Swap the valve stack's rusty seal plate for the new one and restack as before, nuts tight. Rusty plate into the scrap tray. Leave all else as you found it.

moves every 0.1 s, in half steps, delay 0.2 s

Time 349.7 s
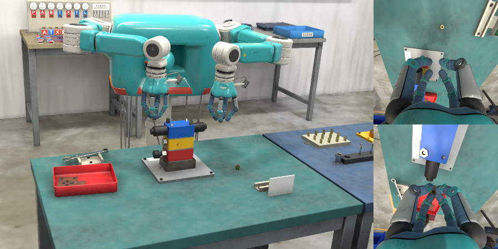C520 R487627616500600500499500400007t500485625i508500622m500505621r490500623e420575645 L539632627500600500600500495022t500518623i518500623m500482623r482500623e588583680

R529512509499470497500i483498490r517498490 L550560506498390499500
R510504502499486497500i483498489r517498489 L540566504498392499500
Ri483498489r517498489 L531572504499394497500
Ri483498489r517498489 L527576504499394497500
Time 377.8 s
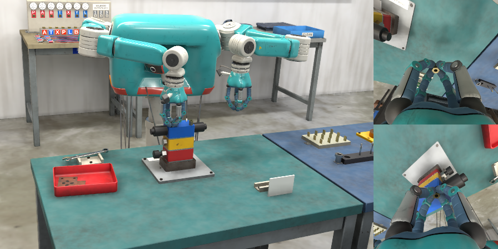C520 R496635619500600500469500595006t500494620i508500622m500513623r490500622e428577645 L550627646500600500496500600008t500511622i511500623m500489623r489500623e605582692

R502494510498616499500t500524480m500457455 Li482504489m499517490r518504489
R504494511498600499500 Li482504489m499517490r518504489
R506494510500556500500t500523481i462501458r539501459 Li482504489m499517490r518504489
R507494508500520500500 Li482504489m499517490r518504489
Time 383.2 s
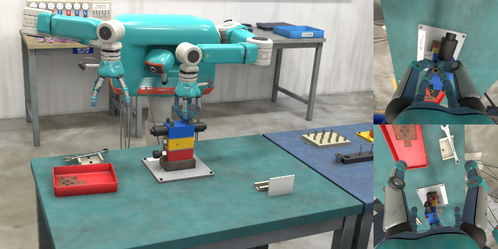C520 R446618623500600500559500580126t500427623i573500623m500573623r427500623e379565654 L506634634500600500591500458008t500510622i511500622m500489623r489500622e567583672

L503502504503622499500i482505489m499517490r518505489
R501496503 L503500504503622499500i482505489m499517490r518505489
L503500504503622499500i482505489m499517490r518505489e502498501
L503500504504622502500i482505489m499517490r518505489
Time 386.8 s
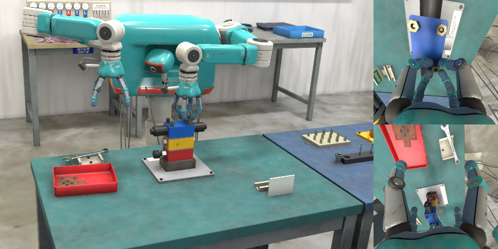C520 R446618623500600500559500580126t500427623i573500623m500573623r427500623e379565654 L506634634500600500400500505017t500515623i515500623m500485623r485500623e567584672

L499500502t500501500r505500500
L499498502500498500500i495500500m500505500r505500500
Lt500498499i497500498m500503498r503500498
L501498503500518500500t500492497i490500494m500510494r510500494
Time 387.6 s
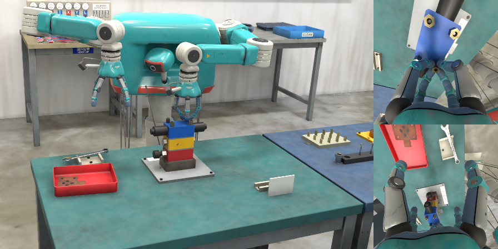C520 R446618623500600500559500580126t500427623i573500623m500573623r427500623e379565654 L506634634500600500402500521009t500512622i511500622m500490622r490500622e567585672

L499496502504622502500
L499496502504622502500t500488493
L500496504502622501500
L500496504502622501500
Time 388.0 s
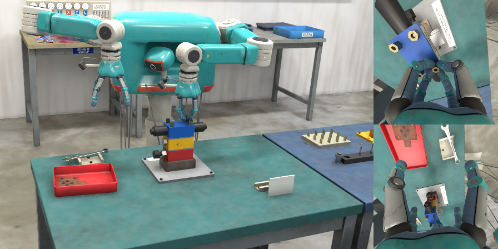C520 R446618623500600500559500580126t500427623i573500623m500573623r427500623e379564654 L506634634500600500455500589009t500512622i511500622m500490622r490500622e567584672

L500496504504622500500e502494501
L500496504504622500500
L500496504502624501500
L500496504502624501500
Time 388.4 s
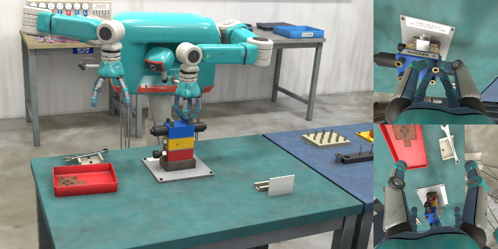C520 R446618623500600500559500580126t500427623i573500623m500573623r427500623e379565654 L506634634500600500541500591009t500512622i511500622m500490622r490500622e567583672

L502496505504622502500e502494501
L502496505504622500500
L502496505503622499500
L502496505502622501500
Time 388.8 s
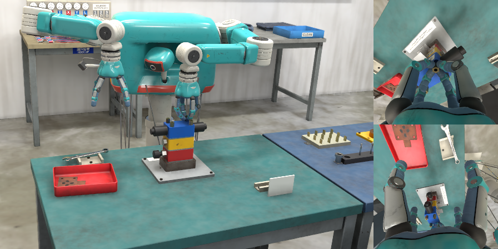C520 R446618623500600500559500580126t500427623i573500623m500573623r427500623e379564654 L506634634500600500597500524009t500512622i511500622m500490622r490500622e567583672

L503496504502622501500
L503496504503622499500t500488493i482499489r517499489
L503496504503622499500e502496501
L503496504502622501500i482499490r517499489
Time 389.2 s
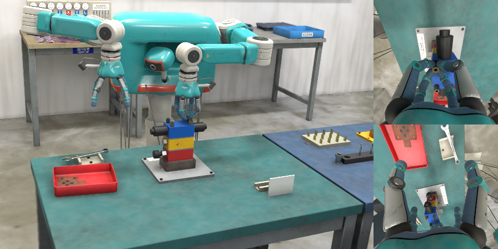C520 R446618623500600500559500580126t500427623i573500623m500573623r427500623e379564654 L506634634500600500579500439009t500512622i511500622m500490622r490500622e567583672

L504496502502622501500i482499490m500517490r517499490
L504496502503622499500i483499490r517499490
L504496502503622499500i482499489r517499489e502496501
L502496501504622502500t500487493i483499489r518499489
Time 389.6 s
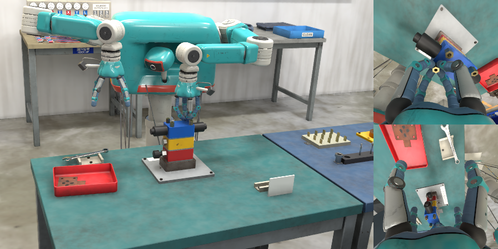C520 R446618623500600500559500580126t500427623i573500623m500573623r427500623e379564654 L506634634500600500502500400009t500512622i511500623m500490622r490500622e567583672

L502496501504622502500i483499489r518499489
L501496503502604501500t500492496i489499494m500511494r511499494
L501494503500558500500t500499499i498500499m500502499r502500499
L501494503500500500500t500501500i501500500m500499500r499500500
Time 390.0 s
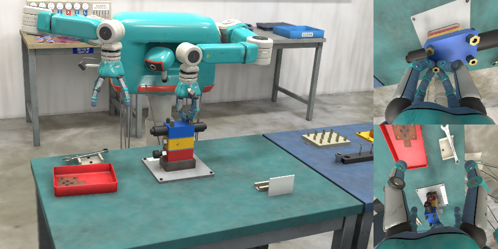C520 R446618623500600500559500580126t500427623i573500623m500573623r427500623e379564654 L506634634500600500426500433009t500512622i511500623m500490622r490500622e567583672

L501494503498438499500t500502500i502500500m500498500r497500500e502494501
L501496503496396498500t500503500i503500500m500497500r497500500
L499498502496380498500m500497500
L499498502498378499500e500502500
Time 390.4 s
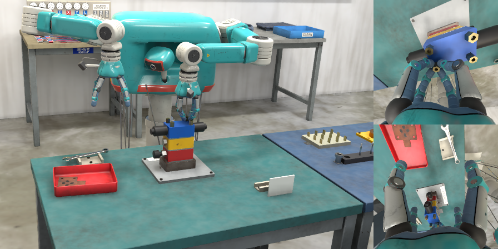C520 R446618623500600500559500580126t500427623i573500623m500573623r427500623e379564654 L506634634500600500453500412013t500515623i514500623m500488622r486500623e567582672

L500498500498378499500i502500500m500497500r498500500
L500498500496378498500i502500500m500497500r497500500
L499496502496378498500t500501500i502500500e502500501
L498496504496378498500
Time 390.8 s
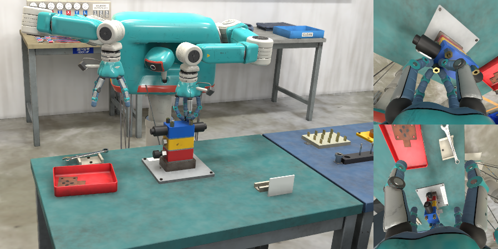C520 R446618623500600500559500580126t500427623i573500623m500573623r427500623e379564654 L506634634500600500539500408018t500516623i516500623m500485622r484500623e567583672

L499496502496378498500
L499498502498378499500i501500500e500498500
L501498503498378499500m500499500
L501496503496378498500
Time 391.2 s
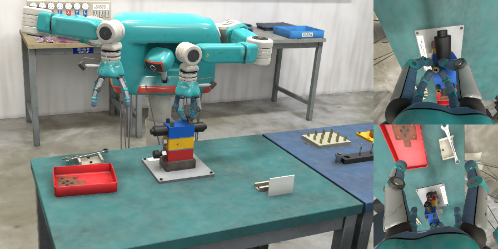C520 R446618623500600500559500580126t500427623i573500623m500573623r427500623e379565654 L506634634500600500596500473020t500517623i517500623m500483623r483500623e567583672

L499496502496376498500
L499498502496378498500
L499498502496378498500e498498499
L499498502496378500500
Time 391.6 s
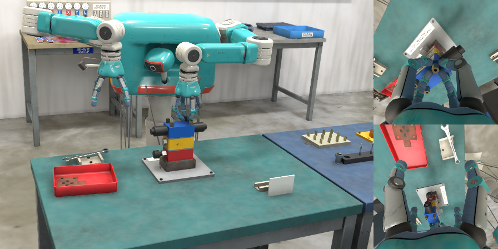C520 R446618623500600500559500580126t500427623i573500623m500573623r427500623e379565654 L506634634500600500581500559021t500517623i518500623m500483623r483500623e567583672

L499498502496378500500
L501498503498378499500
L501498503498378499500
L499498502496378498500e498496499
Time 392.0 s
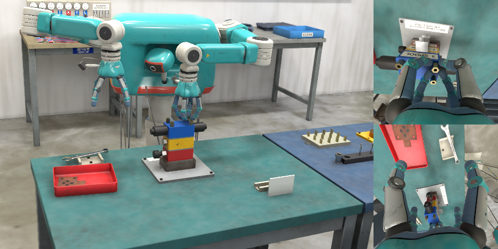C520 R446618623500600500559500580126t500427623i573500623m500573623r427500623e379565654 L506634634500600500505500600021t500517623i518500623m500482623r483500623e567584672

L499498502496378498500m500499501
L502498501496378498500
L502498501497378501500m500499501
L499496502496378500500t500496500i495500500m500505500r504500500
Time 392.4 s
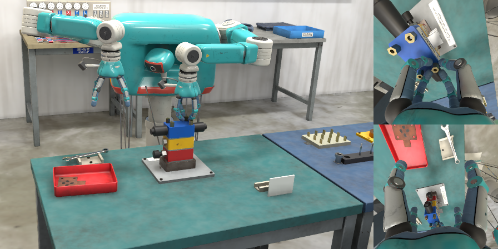C520 R446618623500600500559500580126t500427623i573500623m500573623r427500623e379565654 L506634634501600500425500566022t500517623i518500623m500482623r483500623e567584672

L498496504496378498500
L498498504498396499500t500496500i495500500m500506500r505500500
L499498502498442499500t500496500i495500500m500505500r505500500
Lt500496500i495500500m500505500r505500500
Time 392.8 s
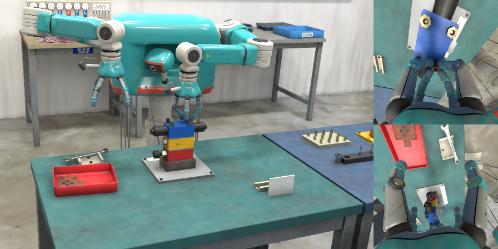C520 R446618623500600500559500580126t500427623i573500623m500573623r427500623e379565654 L506634634500600500401500487014t500514623i514500623m500486623r486500623e567585672

L499496502500498500500t500501500i499500500m500506500r505500500
Lt500498499i496500498m500504498r503500498
L501498503500518500500t500493496i488500493m500511493r510500494e502496501
L499498502502564501500t500487493i481500488m500518488r517500489
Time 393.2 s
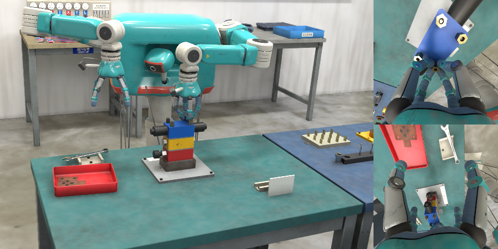C520 R446618623500600500559500580126t500427623i573500623m500573623r427500623e379565654 L506634634500600500402500479011t500513623i513500624m500489625r488500624e567585672

L499498502502604501500t500486492i479500487m500519488r519500488
L499496502502620501500i480500488e500496500
L499496502504622502500
L498496504504622502500
